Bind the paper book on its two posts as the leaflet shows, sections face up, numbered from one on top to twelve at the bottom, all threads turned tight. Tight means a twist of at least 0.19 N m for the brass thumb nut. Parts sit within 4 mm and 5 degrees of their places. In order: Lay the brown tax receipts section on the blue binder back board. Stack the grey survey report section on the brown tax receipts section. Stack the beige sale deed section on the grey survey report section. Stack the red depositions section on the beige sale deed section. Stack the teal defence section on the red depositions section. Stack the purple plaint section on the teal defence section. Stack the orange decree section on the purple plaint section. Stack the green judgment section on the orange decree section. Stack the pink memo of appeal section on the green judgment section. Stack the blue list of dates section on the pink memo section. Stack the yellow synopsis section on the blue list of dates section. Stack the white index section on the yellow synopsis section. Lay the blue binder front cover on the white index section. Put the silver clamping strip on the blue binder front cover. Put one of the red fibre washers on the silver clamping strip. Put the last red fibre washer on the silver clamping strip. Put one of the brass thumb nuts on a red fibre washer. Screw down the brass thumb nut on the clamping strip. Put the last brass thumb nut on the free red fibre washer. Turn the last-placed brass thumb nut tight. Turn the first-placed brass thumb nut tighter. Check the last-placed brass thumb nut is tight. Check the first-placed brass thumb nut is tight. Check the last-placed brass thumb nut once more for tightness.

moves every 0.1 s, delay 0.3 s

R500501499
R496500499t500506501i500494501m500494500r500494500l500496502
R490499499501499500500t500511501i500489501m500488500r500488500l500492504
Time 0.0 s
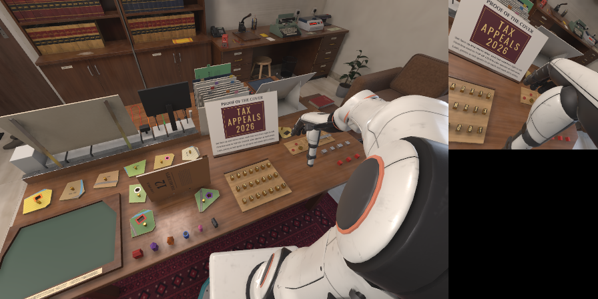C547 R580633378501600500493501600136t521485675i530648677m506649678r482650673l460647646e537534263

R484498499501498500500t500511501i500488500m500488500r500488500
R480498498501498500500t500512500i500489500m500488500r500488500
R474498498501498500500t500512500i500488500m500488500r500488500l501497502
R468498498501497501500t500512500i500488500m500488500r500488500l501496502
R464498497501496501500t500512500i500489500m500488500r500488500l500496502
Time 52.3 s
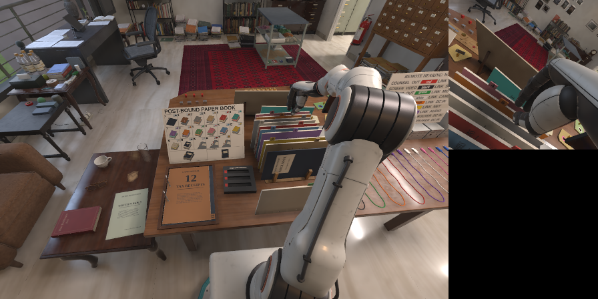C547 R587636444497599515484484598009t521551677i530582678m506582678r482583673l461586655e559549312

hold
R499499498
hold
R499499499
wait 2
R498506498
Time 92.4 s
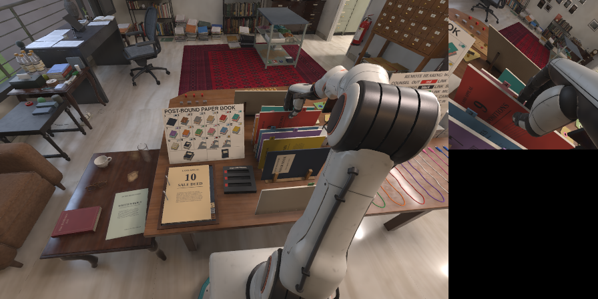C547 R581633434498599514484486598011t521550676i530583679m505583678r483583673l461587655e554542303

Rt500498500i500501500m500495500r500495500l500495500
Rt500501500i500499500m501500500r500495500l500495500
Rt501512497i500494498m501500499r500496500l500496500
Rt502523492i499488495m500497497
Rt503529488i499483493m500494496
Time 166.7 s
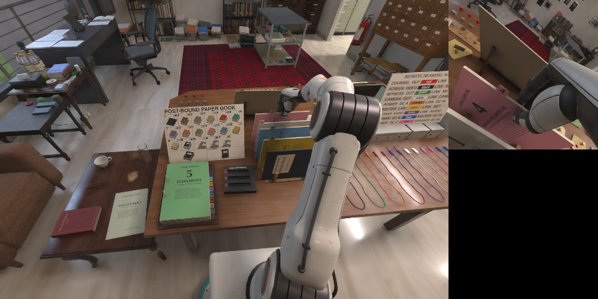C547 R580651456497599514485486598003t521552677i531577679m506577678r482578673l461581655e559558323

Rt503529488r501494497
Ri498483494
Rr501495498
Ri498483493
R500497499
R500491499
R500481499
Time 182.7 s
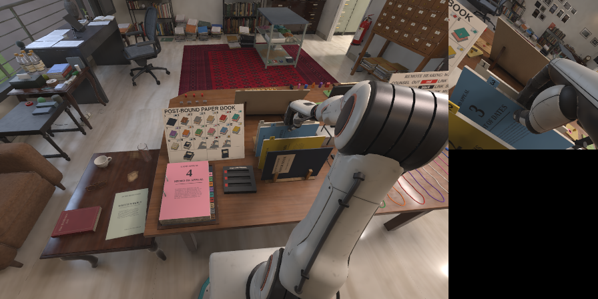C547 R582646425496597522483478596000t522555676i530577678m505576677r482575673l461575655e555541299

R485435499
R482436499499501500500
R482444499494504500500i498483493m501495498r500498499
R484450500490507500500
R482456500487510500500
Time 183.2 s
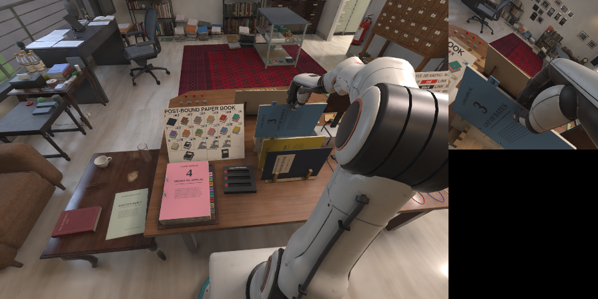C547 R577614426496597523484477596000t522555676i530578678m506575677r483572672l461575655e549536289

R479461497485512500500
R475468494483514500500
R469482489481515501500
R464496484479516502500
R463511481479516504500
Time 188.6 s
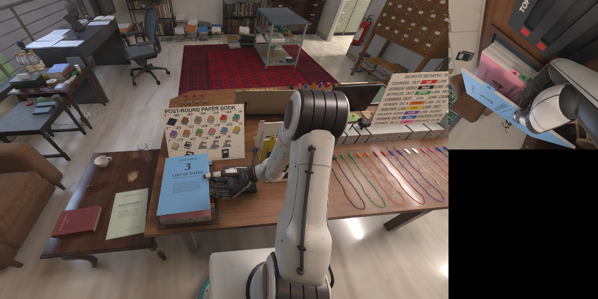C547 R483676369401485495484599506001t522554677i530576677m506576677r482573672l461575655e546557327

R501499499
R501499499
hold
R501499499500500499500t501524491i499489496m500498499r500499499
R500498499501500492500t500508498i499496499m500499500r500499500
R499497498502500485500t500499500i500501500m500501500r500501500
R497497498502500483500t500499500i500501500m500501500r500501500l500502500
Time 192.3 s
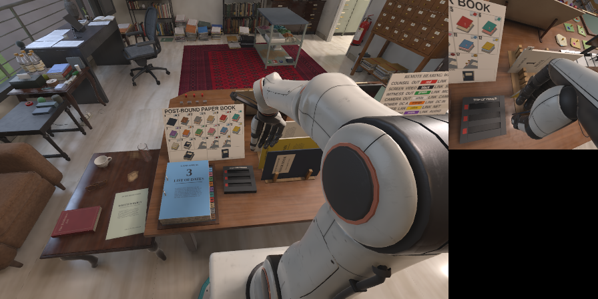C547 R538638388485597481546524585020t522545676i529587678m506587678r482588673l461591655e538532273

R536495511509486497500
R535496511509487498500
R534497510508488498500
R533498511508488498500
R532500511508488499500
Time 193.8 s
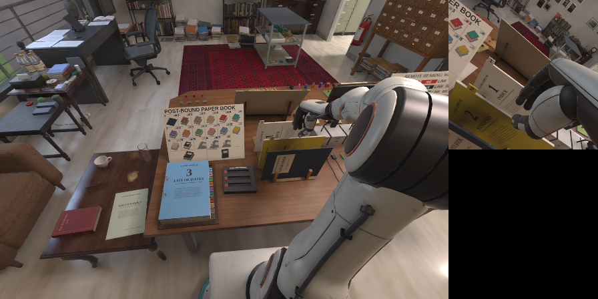C547 R585636406497599514484486598020t522545676i529587678m506587678r482588673l461591655e549535285

hold
R499500499
R498500498
hold
hold
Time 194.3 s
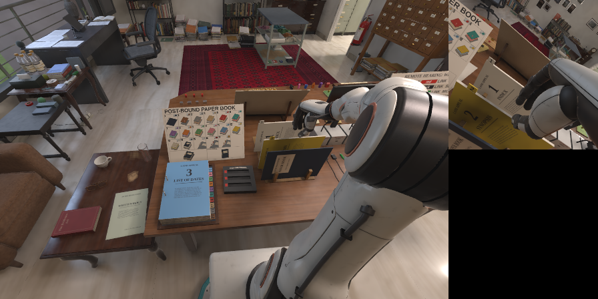C547 R585636406497599514484486598020t522545676i529587678m506587678r482588673l461591655e549535284

hold
R498509502
R496518504499499500500
R496521503
R498518501
R500518499
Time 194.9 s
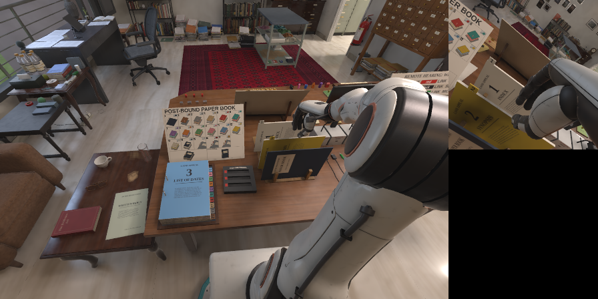C547 R585638407497599514485486598020t522545676i529587678m506587678r482588673l461591655e549535285

R500517499
R500510499
R500502499
hold
Rt500502500i500497500m500497500r500497500l500497500
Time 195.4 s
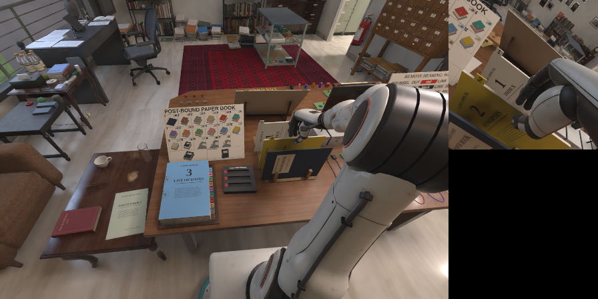C547 R583649407497599513484487598020t522545676i529587678m506587678r482588673l461591655e552537290

Rt500504500i500495500m500495500r500495500l500495500
Ri500494500m500495500r500495500l500495500
Rt499504500i500494500m500494500r500495500l500495500
Rt499504500i500494500m500494500r500495500l500495500
Ri500494500m500494500r500495500l500495500
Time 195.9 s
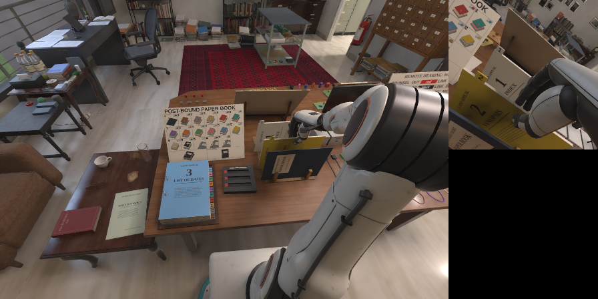C547 R584650407497599513484487598014t522548676i529583678m506584678r482584673l461587655e552537290

Rt500504500i500495499m500494499r500495500l500495500
Rt501505498m500499499r500493500l500493500
Rt502516494i500492496m500498498
Rt503526490i499486494m501495497
Rt503528489i499485494m501494497r501495498
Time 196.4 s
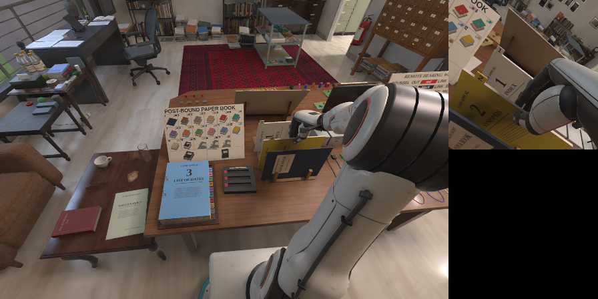C547 R584650407497599513484487598003t521551677i529576679m506575678r482576673l461579655e552537290

Ri499484494m500494497
Rr501494497
hold
Rm501494497
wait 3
R501498500
hold
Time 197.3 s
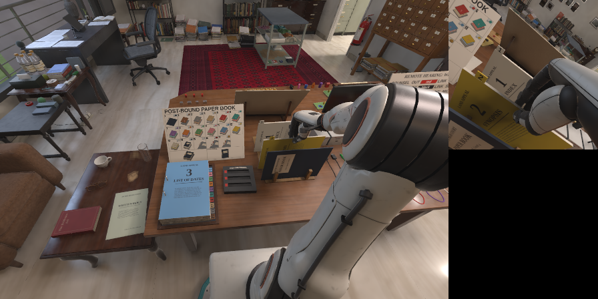C547 R584650407497599513483487598000t522554676i531576678m506575677r482573673l461574655e552537291

hold
R500491499
R500482499
R500469500
R499457500
R498446500
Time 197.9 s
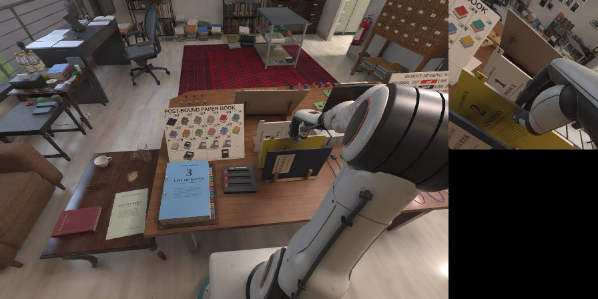C547 R584648407497599513483487598000t522554676i531576678m506575677r482573673l461574655e552537290

R498440500
R498436500
R496437499498502500500i498483493m500496499
R494440500493506499500
R493446501488509499500
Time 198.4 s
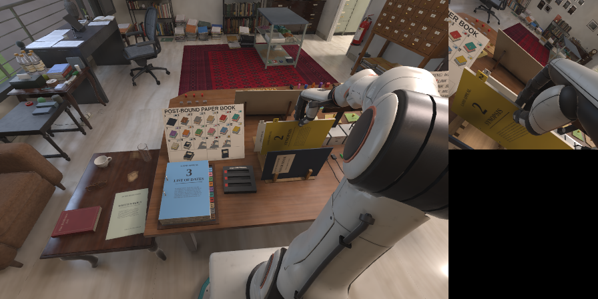C547 R583622408497599514484486598000t522554676i531576678m506574677r482572672l461574655e547534282

R486454500484512500500
R477463496481515500500
R467481492479517501500
R461501489479518502500
R461518488479517504500
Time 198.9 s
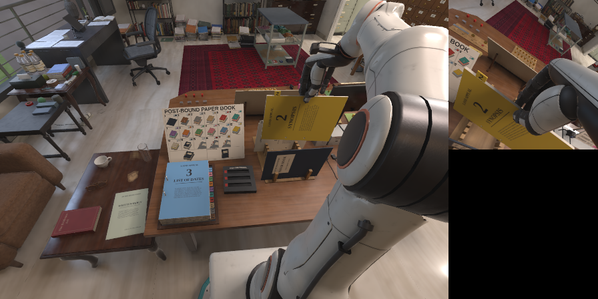C547 R578593407498600495500505600000t522554676i530576678m506574677r482572672l461574655e545534281

R464526487480516505500
R466530488480516507500
R466531487480517509500
R467531487481517510500
R467532486481517511500
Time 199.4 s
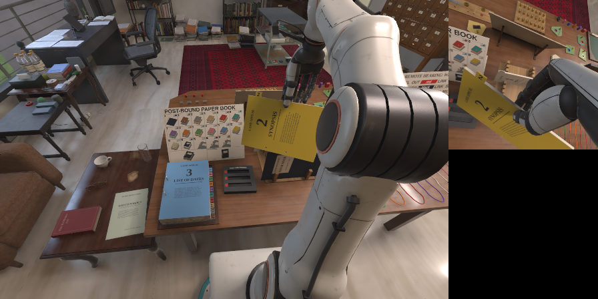C547 R558598399484591462530541586000t522554676i530576678m506574677r482571672l461574655e543536291

R468532485482516512500
R467532485483516513500
R467532484485517515500t501528489i498483493m500496498
R467533483486517516500
R468532483487517516500
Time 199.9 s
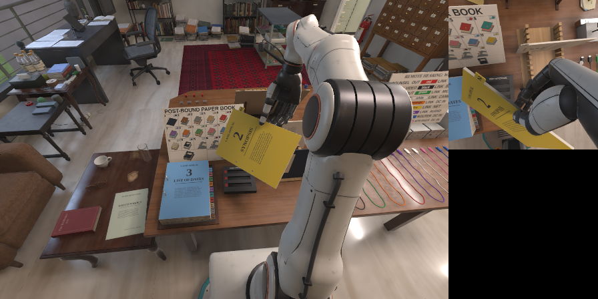C547 R538614391452569446541572555000t522553676i530576678m506574677r482571672l461574655e543540302

R468532483488517517500
R468533482489517518500
R469534481490518518500
R469535482492518519500
R469536482494518519500
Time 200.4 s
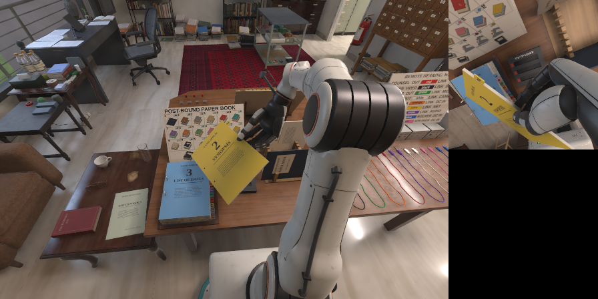C547 R518631383420537453529593524001t522553676i530575678m506574677r482571672l461574655e545542305

R469538482495518519500
R468539482495518519500
R468542483497516516500
R468545484499512512500
R473541486499508507500
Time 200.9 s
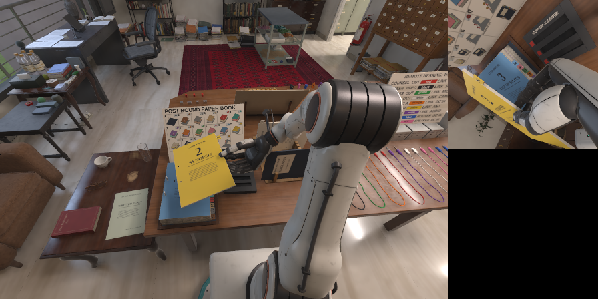C547 R499649376402499480497600507001t522552676i530575678m506574677r482570672l461574655e547544308

R480533489m500498499r501498500
R488521493
R493512496
R497505497
R499501498
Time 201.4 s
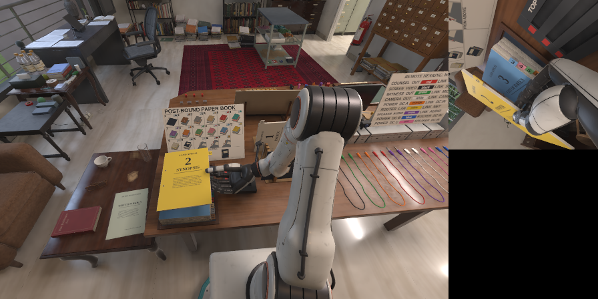C547 R485668370402482494482598506001t522552676i530575678m505574677r483571672l461574655e547553322

hold
hold
R501502498500501500500
R501504497
R501505498501501501500
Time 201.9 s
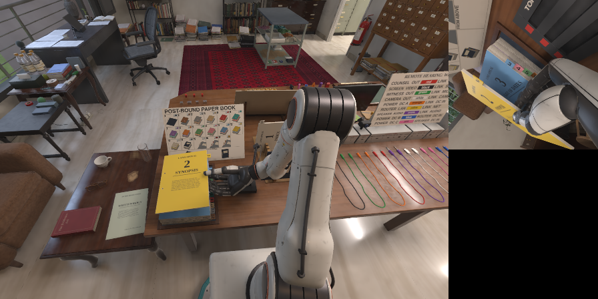C547 R484671370402483495483598506001t522552676i530575678m505574677r483571672l461574655e546555324

R501504499
R500504499
R500505499
R499504499
R499502499
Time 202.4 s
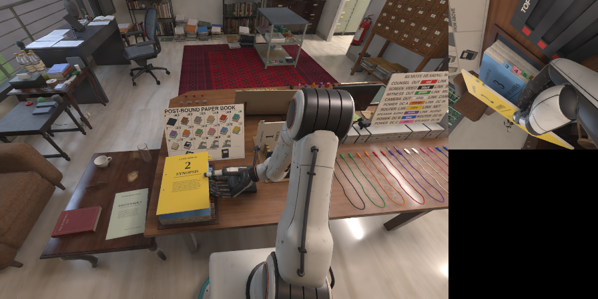C547 R484673369401484496483598508001t522552676i530575678m505574677r483571672l461574655e547556325

R500500498
R502499498500500500500
R503499499
R503499500500500500500
R501498501
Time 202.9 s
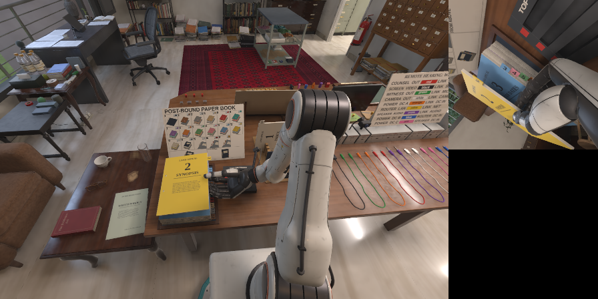C547 R484675369401484496483598507001t522552676i530575678m505574677r483571672l461574655e547557326

R500498501500500500500
R500498499
R500498498500500500500
R501499498
hold
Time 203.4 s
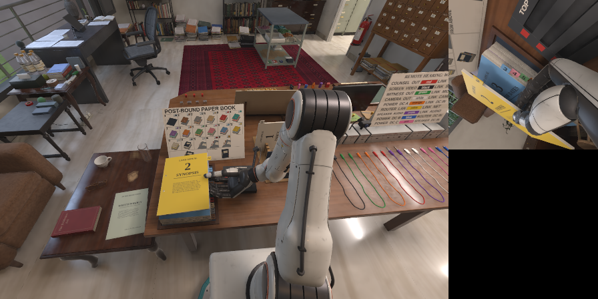C547 R484675370401485496485599507001t522552676i530575678m505574677r483571672l461574655e547557326

Rt501530488m501498500r500497498
hold
R500499499500500499500t501523492i499488495m500499500r500498499
R500498499501500492500t500508498i500496499r500499500
R499497498501500486500t500499500i500501500m499500499r501500500
R497496498501500483500i500501500m500501499r501501500l500502500
R497496499501499482500t500501499i500499499m500499499r500499500l500501500
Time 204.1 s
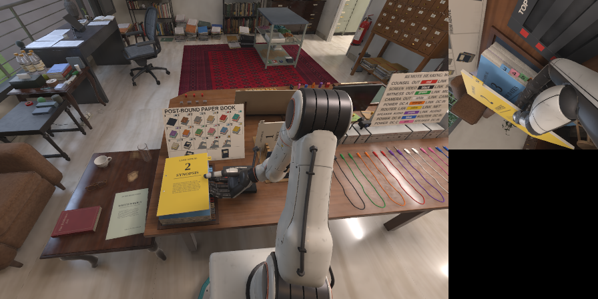C547 R483675369401487496486599507001t521552676i530575678m506575678r482571672l461574655e546556325

R497496499502499482500t500501500i500499500m500501500r500501500l500501500
R496497498502500482500t500497500i500503500m500503500r500503500l500503500
R495497498501500481500t500492500i500510499m500509500r500512500l500510500
R494497498501500481500t500498500i500506499m500507501r500508500l500508500
R495498499502500482500t500497500i499509499m500508501r500513500l499511500
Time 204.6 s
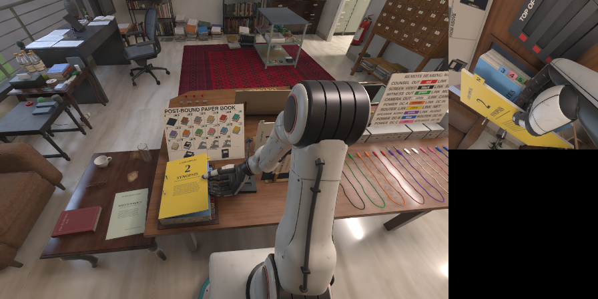C547 R483676369402518496517598510004t521551676i530577678m505576677r483573673l461575655e539544310

R495499499502499482500i499507500m500506501r500507500l500508500
R495499499501499481500t500499500m500504500r500504500
R494498499501500481500t500499500
R494498499502500481500i500499500m501500500
R497498499502500483500i501497500m501500500
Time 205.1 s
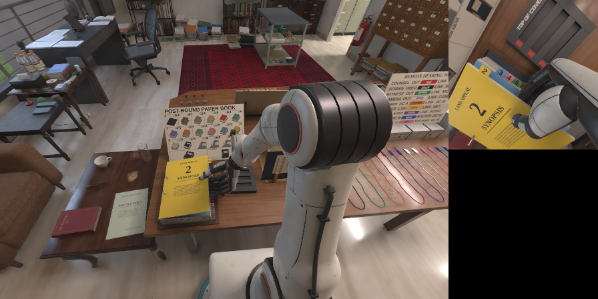C547 R481677369414550497549586513022t521546676i529590677m505588678r483589673l461589655e532538296

R508497501501500490500i501496500m500499500r499499499
R520498502500500496500i500496500
R526499502i500496500
R526496502500499500500
R522484507500494497500i500499500
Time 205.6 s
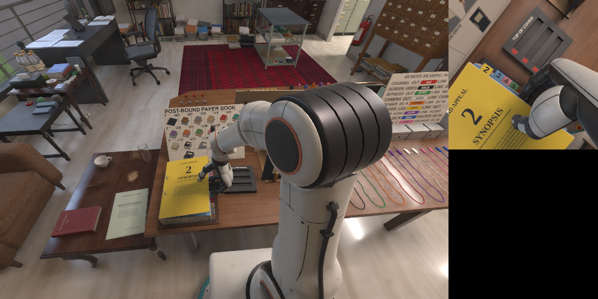C547 R482677369432574499573567515024t521545676i530590678m506589678r482589673l461591655e529536290

R519471513501488493500i500501500
R522465520502483490500
R528465524502481489500
R534468528503480489500t500501500m500499500
R537471531504479489500
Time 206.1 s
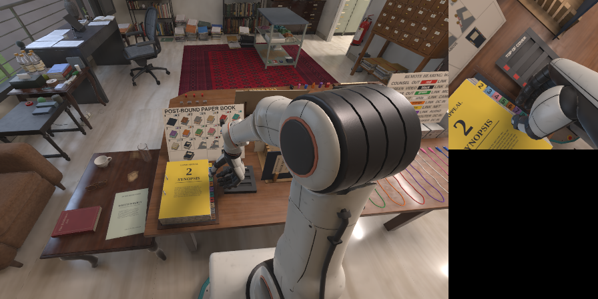C547 R494671372437577493574563522022t521545676i530587678m506589678r482588672l461592655e532535287

R538476531505479490500
R539479531506480490500
R540481531507480490500
R541482532508480491500l500499500
R542483531509480492500i500499500
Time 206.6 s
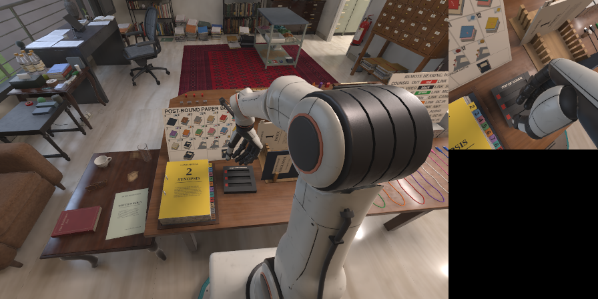C547 R514655387459588478571546553021t521545676i530588678m506588678r482588672l461592655e534535288

R542483530510480492500
R541483530510481492500
R542483530511481493500
R542483529511480495500
R542484528512480495500
